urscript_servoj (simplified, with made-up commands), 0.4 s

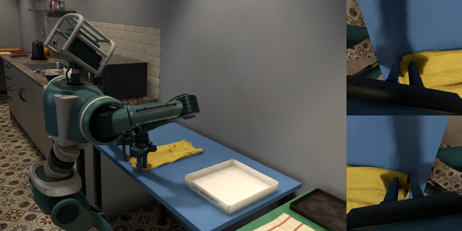R joints 102 26 -127 131 73 -58 -3, 298 -91 815, 6 3 -100, -94 -35 -7, 27. L joints 62 29 -86 126 -119 96 165, 304 56 816, 6 -2 -100, 94 -34 7, 21. Torso joints 354. Base. Camera -413 -1198 1507, 59 74 -31, 79 -61 5
right: servoj([1.7886, 0.4487, -2.2128, 2.2862, 1.2679, -1.0194, -0.0474])
right: rq_move(193)
left: servoj([1.0815, 0.4979, -1.5008, 2.1982, -2.0824, 1.6701, 2.8740])
left: rq_move(205)
set_torso([0.354])
set_base([0.000, 0.000, 0.0000])

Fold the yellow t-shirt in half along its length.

right: servoj([1.7880, 0.4431, -2.2044, 2.2476, 1.2997, -1.0129, -0.0877])
right: rq_move(231)
left: servoj([1.0865, 0.4885, -1.4930, 2.1638, -2.0733, 1.6617, 2.8503])
left: rq_move(236)
